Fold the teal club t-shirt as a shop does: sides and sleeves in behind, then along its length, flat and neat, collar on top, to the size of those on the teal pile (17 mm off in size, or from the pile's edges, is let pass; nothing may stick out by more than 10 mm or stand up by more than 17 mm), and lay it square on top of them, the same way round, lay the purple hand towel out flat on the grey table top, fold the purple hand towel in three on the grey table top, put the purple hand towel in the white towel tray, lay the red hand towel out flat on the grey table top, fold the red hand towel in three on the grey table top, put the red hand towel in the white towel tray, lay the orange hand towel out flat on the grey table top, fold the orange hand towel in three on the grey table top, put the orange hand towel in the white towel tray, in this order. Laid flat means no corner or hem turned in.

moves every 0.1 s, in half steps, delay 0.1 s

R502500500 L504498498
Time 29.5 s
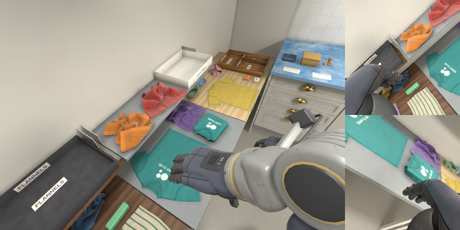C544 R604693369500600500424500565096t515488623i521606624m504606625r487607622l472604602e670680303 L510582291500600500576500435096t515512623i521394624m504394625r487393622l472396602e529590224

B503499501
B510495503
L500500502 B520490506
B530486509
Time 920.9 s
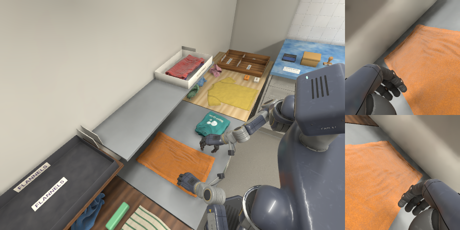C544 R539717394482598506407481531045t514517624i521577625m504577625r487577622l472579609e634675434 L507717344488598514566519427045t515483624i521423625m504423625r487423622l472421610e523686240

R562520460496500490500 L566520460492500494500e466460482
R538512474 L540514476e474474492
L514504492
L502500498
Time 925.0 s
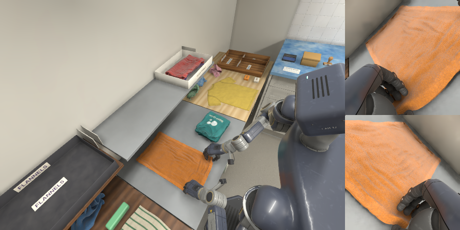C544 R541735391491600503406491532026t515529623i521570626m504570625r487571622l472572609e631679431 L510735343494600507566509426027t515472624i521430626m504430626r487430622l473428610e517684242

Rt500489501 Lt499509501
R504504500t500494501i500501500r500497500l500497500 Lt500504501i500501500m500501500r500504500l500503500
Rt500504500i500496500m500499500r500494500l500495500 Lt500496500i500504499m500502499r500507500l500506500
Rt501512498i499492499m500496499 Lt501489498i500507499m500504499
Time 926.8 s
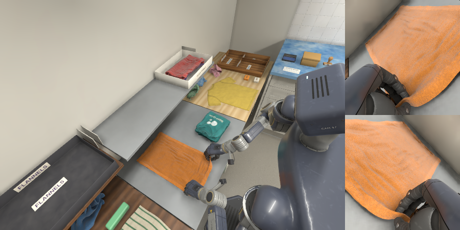C544 R541735391491600503406491532003t516542622i520559625m504560624r487557622l472559609e632679431 L510735343494600507566509426003t516458621i521440624m504440624r487442622l472440610e517684242

Rl500499500 Li500507498r500501500
Rt501510496i500492497m500496499r500498500l500499500 Lm500503500l500501500
Ri500491497 Lr500501500
Lt501491497m500503499
Rl500499500 Li500508498
Rm500496499 Lm500503499
Lr500501500l500501500
Lt500490496m500503499
hold
Li499508497m500503499
hold
R504500500 L502500498
R504494502 L500494498
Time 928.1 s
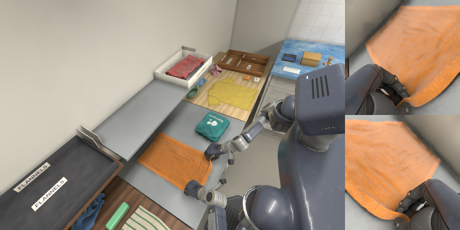C544 R541735391491600503406491532002t517542622i521559625m504559625r487555622l472557609e632679431 L510735343494600507566509426002t516458622i521440625m504441624r487444622l472442610e517684242

R502488502 L498486498
R500482502t500511496m500496499 L496482500
R498478502 L494480500
R498476502i500491497r500499500l500499500 L494476502
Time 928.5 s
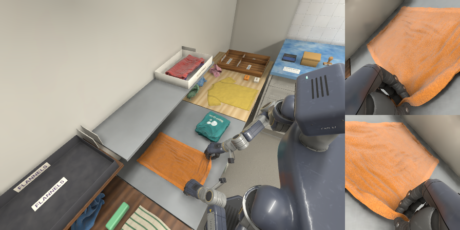C544 R541731392492600503406491532001t517542622i521559625m504558625r487555622l472557609e631678432 L509731343494600506566509426002t516458622i521440625m504441624r487444622l472442610e516684242

R496474504 L492474504
R492472506i499490497 L490472508
R486468510 L486468510
R482466514 L482464512
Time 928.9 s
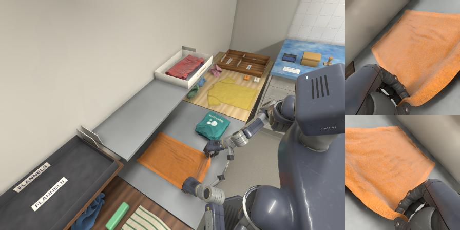C544 R538725394492600503406491532001t516542622i521559625m504558625r487554622l472556609e629677434 L507725345494600506566509426002t516458622i521440625m504441624r487444622l472442610e514684244

R478464516t501512496r500499500 L478464514
R474466516l501499500 L476466518
R470468518t501512495m500496498 L472468520
R468470522t501512495i500489496r500499500 L466470520
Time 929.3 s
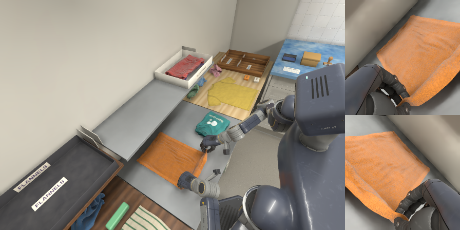C544 R532717398492600503405491531001t516543622i520559625m504558625r487553622l473555609e624676436 L500717350494600506566508426002t516458622i521440625m504441624r487444622l472442610e511686249

R464470524500500500500m501495498e464484518 L462470522
R460470528500500498500 L460470526500500500500
R456476530 L456476530
R454482530 L454482532500500500500
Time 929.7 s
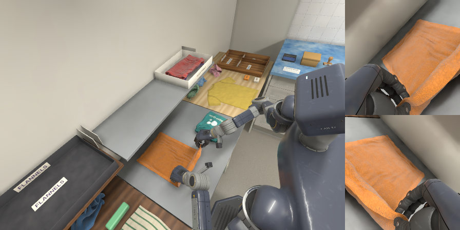C544 R523712404493600503405493531001t517543622i521559625m504558625r487553622l473555609e616672440 L491712355495600506566508426002t516458622i521440625m504441624r487444622l472442610e504685257

R452494532498500498500 L452494532498500498500
R450510534498500494500e458484510 L450512534496500496500
R448526534498500494500e456488506 L448526534494500496500
R448536534498500494500e458494502 L448534532494500496500
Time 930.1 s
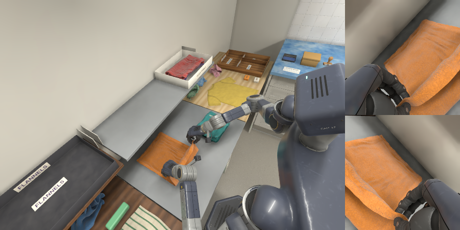C544 R512714411497600501405497532001t517543623i521559625m505558625r487553622l473555609e607669442 L480714362498600502566503425002t516458622i521440625m504441624r487444622l472442610e497682265

R454538530498500492500 L454538530494500494500
R462536526498500494500 L462536526494500496500
R468536522498500494500 L468534522496500496500e486490530
R472534520498500494500 L472536520496500496500t501490496r500501500
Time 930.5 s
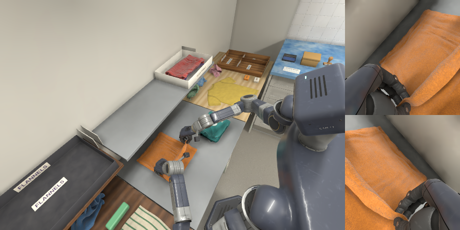C544 R502723418504600499405504531001t517542623i521559625m505558625r487553622l473555609e599669441 L470723369503600497566496425002t516458622i521441624m504441624r487444622l472442610e493680272

R474534516498500494500 L474536516496500496500
R478536514498500494500 L478536514494500496500
R486528510498500496500 L484526510
R496512504 L494512504
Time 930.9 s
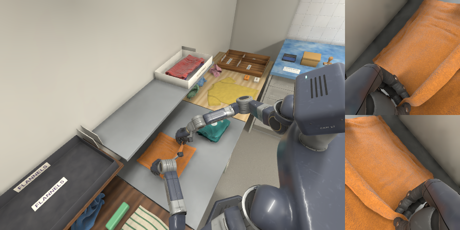C544 R498730420508600497405508531001t517542623i521559625m505558625r487553622l473555609e594670440 L466730372505600494566492425002t516458622i521441624m504441624r487445622l472442610e492680277

L502502498500500500500
hold
L502498498
hold
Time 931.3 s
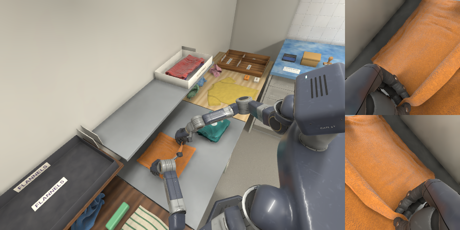C544 R498730420508600497405508531001t517542623i521559625m505558625r487553622l473555609e594670439 L466730372505600493566492425002t516458622i521441624m504441624r487445622l472442610e492680277

hold
R500502500 L500502500
R500506502t500509497i499492498m500497499r500502500l499501500 L498504500t501491497i500508498
R498506502t499498500i500498499m500501500r500507500l499506500 L496504500t500496499i500505499m500501500r500498500l500499500
R496504504t498491501i500502500m500503500r500508500l499508500 L496502502t499505501i500499500m500497501r500493500l500494500
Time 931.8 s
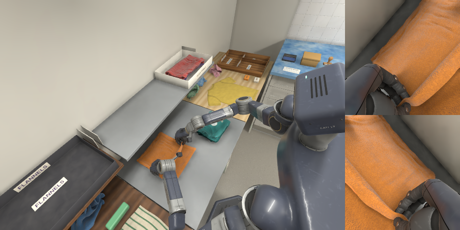C544 R498731421508600497405508531001t517542623i521559626m504558625r487554622l472556609e593671439 L465731372505600493566492425002t516458622i521441625m504442624r487445622l472442610e492680277

R494500506t498486501i500508500m500508500r500511500l500508500 L494502504t499513502i500494500m500493501r500491500l499490500
R492498506t499489501i500505500m500504500r500505500 L492500504i500496500m500495500l500493500
R488498506t500490501i500508500m500508500r500508500l501508500 L490498506t499514501i500492500m500493500r500492500l501492500
R486498508t500496500i500503500m500503500r500504500l501505500 L488498508t500506500i500496500m500497500r500496500l501497500
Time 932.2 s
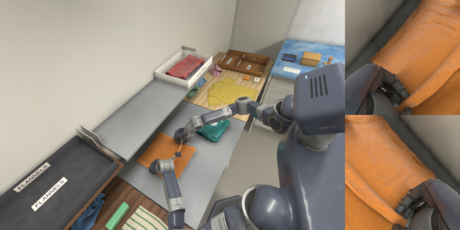C544 R496732422508600497405508531020t515529624i521564625m504564625r487564622l472565609e592670439 L463732373506600493566491425019t515470624i521436625m504436625r487436622l472433610e491679279

R486498508t500494500i500506500m500506500r500507500l500508500 L486498510t500507500i500494500m500494500r500493500l501494500
R486498510t500497500i500503500m500503500r500503500l500504500e482490502 L484498510t500503500r500496500
R484498512t500496500i500504500m500504500r500504500l500505500 L482498512502500500500t500504500i500496500m500496500r500496500l500496500e490490514
R482498514502500502500t500497500i500503500m500504500r500503500l500503500 L480498514504500502500t500503500i500497500m500497500r500497500l500497500e492490514
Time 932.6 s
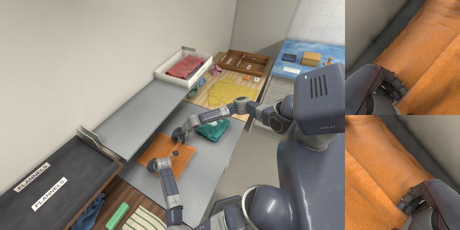C544 R492732425508600497405508531032t515523624i521570625m504570625r487571622l472573610e588669439 L460732376506600494566491425033t515477624i521429625m504429625r487429622l473427610e490678282

R478496514502500504500 L478496514504500504500e494492514
R478496514502500506500t500497500i500502500r500503500l500502500 L480496514504500504500t500502500i500498500m500497500r500498500l500497500e496494516
R480496514502500506500i500502500m500501500 L482496512504500504500
R484494512502500506500t500498500i500502500m500502500r500502500l500502500 L484494510504498504500t500502500i500498500r500498500
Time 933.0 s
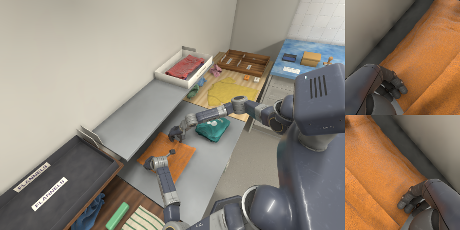C544 R487731428505600498405505531038t515520624i521573625m504574625r487574622l472576610e586668438 L455731379503600496566495425039t515480624i521426625m504426625r487426622l473424610e489677284

R490482508504500512500 L488484506510500508500m500499500
R496470506506500518500t500498500i500502500m500502500r500502500l500502500 L494470502514500514500t500503500i500498500m500498500r500498500l500498500
R502458504508500522500 L498456500516500516500
R504450504508502522500 L500450498516500514500
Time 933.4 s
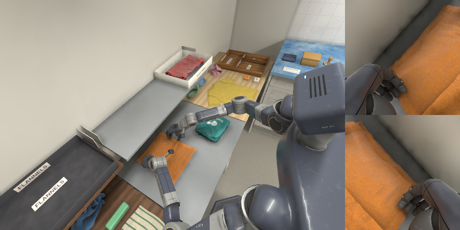C544 R484727430495600502405494531042t515518624i521576625m504576625r487576622l472578610e590669439 L452727381496600504566506425043t515482624i521424625m504424625r487424622l473422610e490678281

R504466502 L500466498512500508500
R502488500502500504500
hold
hold
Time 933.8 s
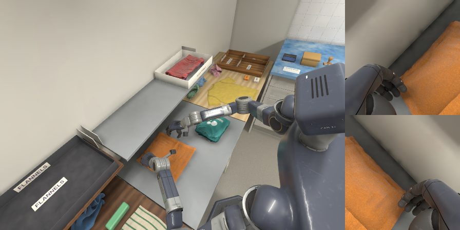C544 R484721431486599505406486531044t515518624i521576625m504576625r487577622l472578610e593670439 L451721381491599511566514426044t515483624i521424625m504423625r487424622l473421610e491679279

R474506516e470486500 L476504518e484484526
R446512532 L452510538e476474550
R438516536 L444514544e480474558
R442516534 L448518540e488478556
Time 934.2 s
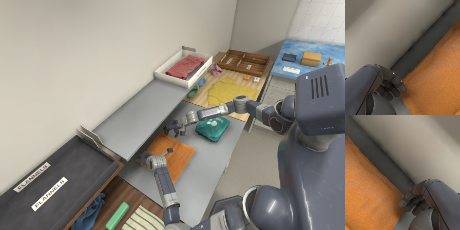C544 R476723435487599505406486531044t515518624i521576625m504576625r487577622l472578610e584667438 L444723386491599511566514426045t515483624i521424625m504423625r487424622l473421610e487675287

R452516528 L454516532
R458516526500500500500 L462516526
R462518526498500494500 L464518526494500498500
R464520524496500488500 L464522526488500492500
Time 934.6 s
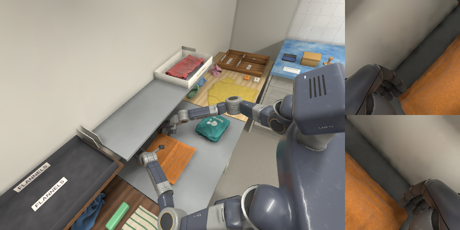C544 R465727442488599504406488531044t515518624i521576625m504576625r487577622l472578610e572665433 L434727394492599510566513426045t515483624i521424625m504423625r487424622l473421610e486671299

R468522520496500486500 L470522522488498490500
R478520514496500486500 L478520514490498490500
R492518504498500492500 L490518504494500494500
R502516498 L500516498
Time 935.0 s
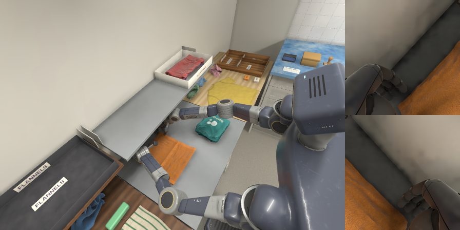C544 R459732446499600500405499531044t515518624i521576625m504576625r487577622l472578610e560663425 L428732398500600501566501425045t515483624i521424625m504423625r487424622l473421610e488666313

R504514498500502500500 L504514496
R504510498 L504508498
R504506498 L504504498
hold
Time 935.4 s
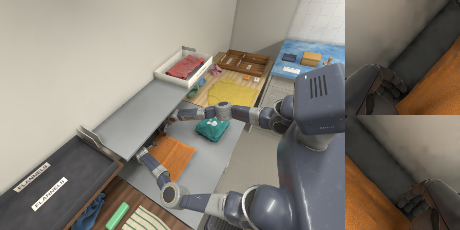C544 R459734446499600500405499532043t514518624i521576625m504576625r487577622l472578610e559664423 L428735398499600501566501425044t514483624i521424625m504423625r487424622l473421610e489667315

Rt501499501 Lt501500501
Rt501500501r500497500l500497500 Lt501498501i500502500m500502500r500502500l500502499
Rt501505500i500497500m500499500r500494500l500494500 Lt501495500m500501500r500505500l500505500
Rt501502500i500498500m500498500r500498500l500499500 Lt501498500m500502500r500501500l500501500
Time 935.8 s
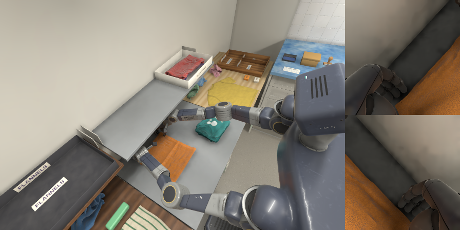C544 R459734446499600500405499532043t514518624i521576625m504576625r487574622l472576610e559664423 L428734398499600501566501425042t514482624i521425625m504425625r487426622l473423609e489666315

Rt501507499i500497500r500496500l500497500 Lt501494499i500502500r500504500l500504500
Rt501503500i500498500m500497500r500499500l500500499 Lt501497500m500503500r500501500l500501500
Rt501504500i500498500m500499500r500496500l500496500 Lt501497500i500501500m500501500r500503500l500504500
Rt501510498i500495499m500498499l500497500 Lt501491499i500504500m500502500r500503500l500503500
Rt502518496i499491498m500496499r500497500l500497500 L502504498t501498500i500501500m501500500l500503500
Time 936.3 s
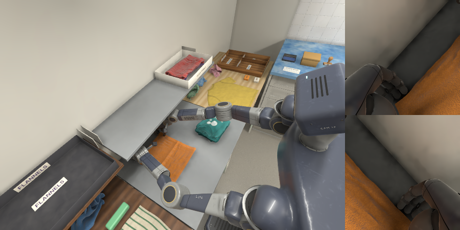C544 R459734446499600500405499532037t515521624i521572625m504573625r487570622l472572609e559664423 L428734398499600501566501425037t514479624i521427625m504427625r487429622l472427609e489667315

Rt502518496i499491498m500495499r500498500l500498500 Lt501491499i500504500m500503500r500503500l500502500
Ri500493499r500497500l500498500 Lt501486497i500507499m500505499l500503500
Rm500496500r500496500l500496500 Lt502484496i500509498m500506499r500502500
Rt499500501r500496500l500496500 Lt501488497i500507498m500505499r500503500l500503500
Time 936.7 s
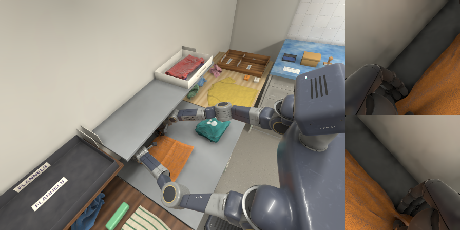C544 R459735446499600500405499532012t517538620i521562623m504568624r487567622l472569609e559664423 L428735398500600501566501425020t515467622i521434624m504431624r487432622l472431609e489667315

Rt499496502i500500501r500497500l500496500 Lt500498500i500503500m500503500r500504500l500503500
Rt499495503i500501501r500497500l500497500 Lt499503502i500500501r500504500l500503500
Rt499494502m500500501 Lt499505502i500499501l500503500
Rt499494502i500502501r501500500l501500500 Lt499506502i500499501m500500501r501500500l500501500
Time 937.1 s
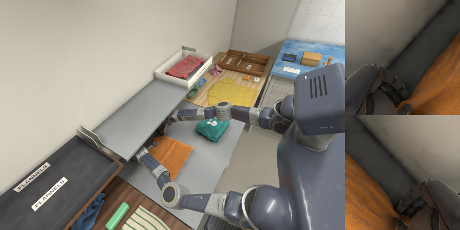C544 R459735446499600500405499532012t516537622i521563624m504566624r487563622l472565609e559664423 L428735398499600501566501425012t516462622i521437624m504434624r487437622l472434609e489667315

Rt499492503i500502501m500499501r500504500l500503500 Lt499508503i500497501m500498501r500498500l500499500
Rt499491503 Lt499503501i500500501m500499500r500501500l500501500
Rt499494502i500499500m500497500r499500500l500501500 Lt500497499i500504499m500502499r500503500l500502500
Rt500502499i500496499m500498499r500494500l500495500 Lt501490497i500508498m500504499r500503500
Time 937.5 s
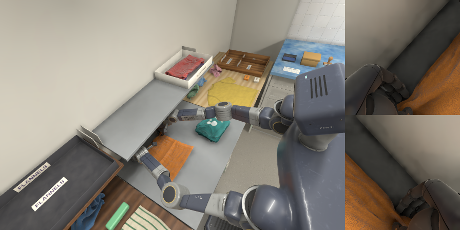C544 R459735446499600500405499532017t516533624i521564625m504565625r487565622l472567609e559664423 L428735398499600501566501425015t515465623i521436625m504434625r488438622l472436609e489667315

Rt501509497i500493498m500497499l500494500 Lt501487496i500508497m500505499
Rt501511497i500493498 Ll500501500
Rt501510497i500495498m500498499 Lt501491497i499505498r500501500l500502500
Rt500509497i500495498m500497499 Lm500503499
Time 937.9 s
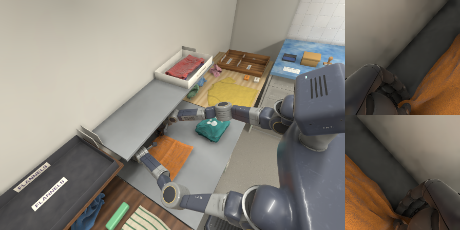C544 R459735446499600500405499532006t517541621i521559624m504563625r487559622l472561609e559664423 L428735398499600501566501425006t516459621i521440624m504437624r488439622l472438609e489667314

Rt500509497i499494498r500499500 Li500506499r500501500
Lr500501500
Rm500497499l500499500 Lt500492497r500501500
Rt500508497i500493498r500499500 Lt500491497m500503499r500501500l500501500
Rm500496499 Li499507498r500501500
Lr500501500
Rt500509497 Lt500491497m501503500r500501500l501501500
Ri500493498r500499500l500499500 Lr500501500
Ri500492498 Lm500504499
Rm500496499 Lt500490497i500508498r500501500l500501500
Rt500510497
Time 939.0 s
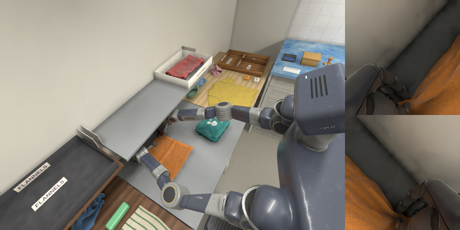C544 R459735446499600500405499532004t517541622i521559625m504562625r487557622l472559609e559664423 L428735398499600501566501425004t516458622i521440625m504439625r488443622l473441609e489667314

Rr500499500l500499500 Lt500490496i500509497r500501500l500501500
Ri499492497m500495498 Lt500489496m501505499r500502500l500502500
Rt500511496i499491497r500499500l500498500
Rr500499500
Li499510497
R504500500502500502500 L504500498500500502500m500505498
R510490498504500508500 L506490494506500506500
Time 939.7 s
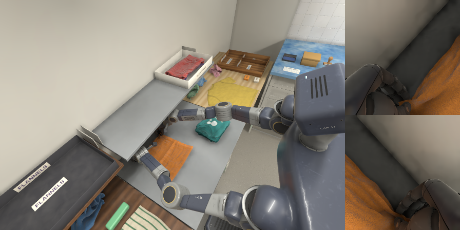C544 R459735446498600501405498532003t517542622i521560625m503561625r487555622l472557609e560664424 L428735398499600501566502425003t516458622i521440625m504439625r488445622l473443609e489667314

R516480494506500516500i500490497 L510480490514500512500t501488495m500505498r500501500l500501500
R518472490506500520500m501495498e554502540 L516472486516500514500
R520468488506500522500 L518470486516500514500e494514440
R522468488508500524500r500499500 L518470486518500516500e500518442
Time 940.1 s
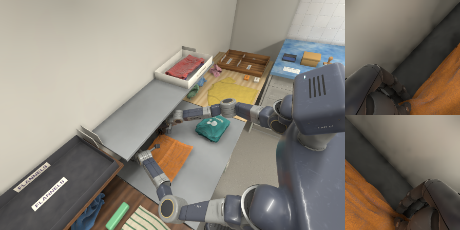C544 R462730445484599505407483531003t517542622i521560625m504561625r487555622l472557609e571665433 L430730396489599512566516426001t517457622i521441625m504442624r488445622l473444609e487671300

R524472486508500524500m500495498 L520470486520500518500e508530444
R524472484508500526500 L522470484522500518500i500510497e518538446
R524472482508500526500 L524472482522500518500
R526470482510498526500 L528472480520500518500m500503499
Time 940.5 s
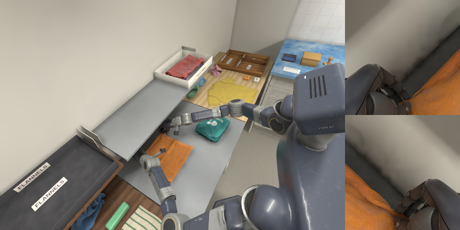C544 R466723442466593511412464530003t517543622i521560625m504561625r487554622l472557609e585674435 L434723393475593527562537431001t517457622i521441625m504442624r488446622l473444609e491680287

R530470480510498524500 L530472478518500516500
R536470478506500520500 L534470476514502512500
R542470474504500514500 L540470472512500510500m500503499
R548470470504500512500e552534478 L548472466510500508500r500501500
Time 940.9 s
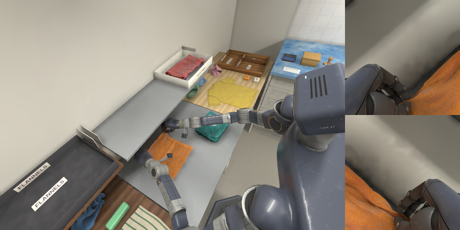C544 R473716437452586516418449527003t517543622i521560625m504561625r487554622l472557609e598686429 L441716389466586538557551436000t517457622i521441626m504442624r488446622l473444609e501690279

R554474464504500510500e556536472 L552472462508500508500
R556480462504500510500e556540462 L554478462508500508500t500488495
R556488464504500510500e556538456 L554488462508500506500l500501500
R554502466 L552502464
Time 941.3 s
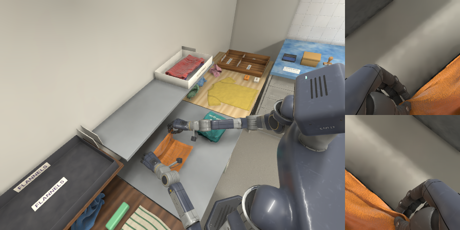C544 R485711430445581518423442526002t517543622i521560626m504561625r487554622l472557609e611694421 L452711381461581543554558439000t517457622i521441626m504443624r488446622l472444609e516699271

R552514466500500500500 L552516464
R550526464 L552526464498500498500e562518474
R552534464498500496500 L552532464496500498500
R550538466 L550540464
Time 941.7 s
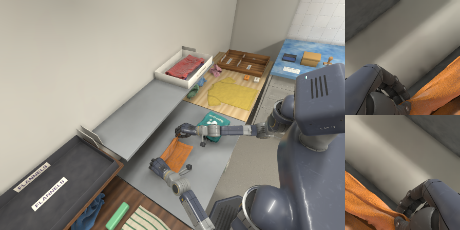C544 R496717422445582518423442526002t517543622i521560626m504561625r487554622l472557609e622700410 L464716373461582543554558439000t517457622i521441626m504443624r488446622l472445609e531704265

R546540468500500496500 L546542466496500498500
R536538476500500496500 L534538474496500496500
R524532484498500496500 L524532482
R518528490 L516530486
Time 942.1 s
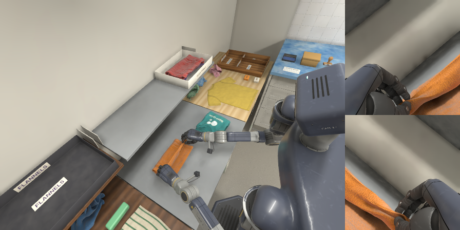C544 R504725417447583518421444527002t517543622i521560626m504561625r487554622l472557609e630702402 L471724368463583542555556438000t517457622i521441626m504443624r488446622l472445609e541704261

R514524492 L514524490498502498500i499511496e500494484
R510518492500498498500 L510518492e492492486
R508512494 L506512494498500498500e494494492
R506506498500500498500 L504506496e496498496
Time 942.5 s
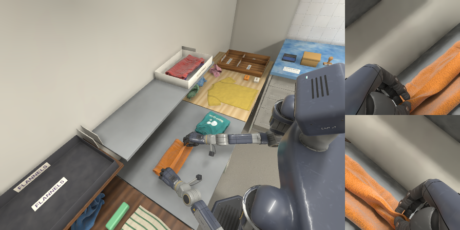C544 R506729415448584517421445526002t517543622i521560626m504561625r487554622l472557609e632702400 L473729366464584541556555437000t517457622i521441626m504443624r488446622l472445609e541703258

Le498500498
hold
hold
hold
R504498500t499504499i499493498m500497499r500503500l500502500 L504500498t499495498i500507498m500501500r500497500l500497500e488496494
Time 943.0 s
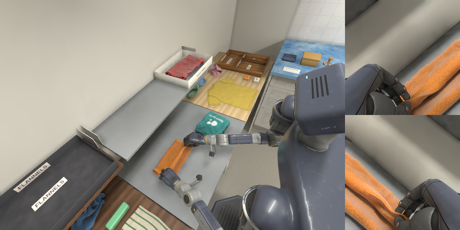C544 R506729415448584517420446526003t517543622i521560626m504561625r487555622l472557609e632702400 L474729366464584541556554437000t517457622i521441626m504443624r488446622l472445609e541703258

R506498498498500498500t499494501i500499499m500500499r500507500l500506500 L506500496498500498500t498506501i500500499m500496500r500493500l500494500e486496492
R506498496t498488502i500503500m500502500r500509500l501507500 L506498496t498511502i500497500m500495501r500492500l499492500e492496494
R508498494500500496500t498486502i500506500m500505500r500509500l500508500 L508498494496500498500t498515502i500493500m500492501r500491500l500490500e496496494
R512500492498500494500i500505500m500504500r500505500l500505500 L512498492496500498500t499510502i500495501m500496501r500495500l500494500e494494492
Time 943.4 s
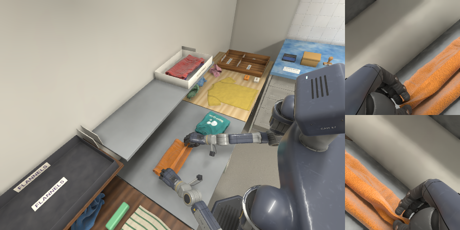C544 R508729415451585516419448527019t515530624i521564625m504564625r487565622l472565609e633701401 L475729365465585539557552436018t515469624i521436625m504436625r488437621l472434609e539702256

R514500490498500494500t500493501i500505500m500504500r500504500l500506500 L514500490496500496500t500507501i500495500m500495500r500494500l501494500e490492488
R516500488498500494500m500503500r500503500 L516500490496500496500t500503500m500498500e488490486
R518500488498500494500t500497500i500504500m500504500r500504500l500504500 L518500490496500496500t500504500i500496500m500496500r500495500l500496500e486490484
R518498488498500494500t500497500i500503500r500503500l500503500 L518498488494500496500t500503500i500498500m500498500r500498500e484488484
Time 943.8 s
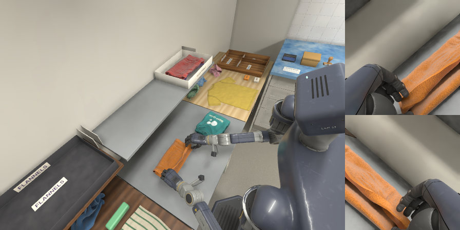C544 R511730413454588515417452528027t515526625i521568625m504568625r487568622l472570609e634699403 L478729363468587537558549435026t515473625i521433625m504433625r488432622l473430609e536700253

R518498488498500494500t500496500i500504500m500504500r500504500l500504500 L520500486494500494500t500505500i500496500m500495500r500496500l500496500e482486484
R520498486498500492500i500503500r500503500 L520498488494500494500t500503500m500497500r500498500e480486484
R520498486498500492500t500495500i500504500m500504500r500505500l500505500e506486526 L520498488494500494500t500505500i500495500m500495500r500495500l500495500
R520496486496500492500r500503500l500503500e504484530 L522496488494500494500t500503500i500497500m500498500r500497500l500497500
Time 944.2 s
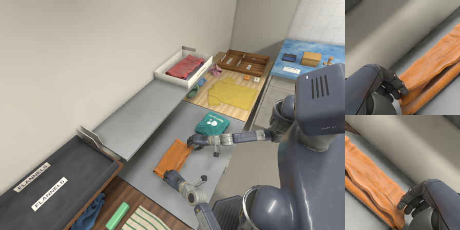C544 R515729410459590514414457528035t515522625i521572625m504572625r487573622l472575609e636697407 L482729360472590532560543433035t515478625i521428625m504428626r488428622l473426609e533697250

R520494486496500492500t500495500i500505500m500505500r500505500l500505500e502486522 L520496486492500494500t500505500i500495500m500495500r500495500l500495500
R520494486498500490500i500503500m500503500r500503500l500503500e502490516 L518492486492500494500t500503500i500497500m500497500r500497500l500498500
R518488488496500488500t500495500i500505500m500505500r500505500l500505500 L518486488492500492500t501506500i500495500m500494500r500495500l500495500
R516478488494500486500t500497500i500503500r500503500l500503500 L518480488488500490500t501503500i500498500m500498500r500497500l500497500
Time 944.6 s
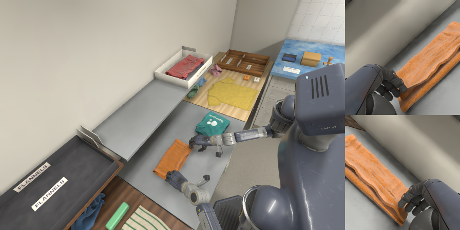C544 R519728407466593511411464530045t515517625i521577625m504577625r487578622l472580609e637695411 L486728357476593527562536431045t515483625i521423626m504423626r488423622l472421610e530696248

R516468488496500486500t500495500i500505500m500505500r500505500l500505500 L518470490488500490500t500506500i500494500m500495500r500494500l500494500
R516466488496500486500 L518464490490500490500t500504500r500496500
R512478492 L512476492494500494500
R506492496500500496500
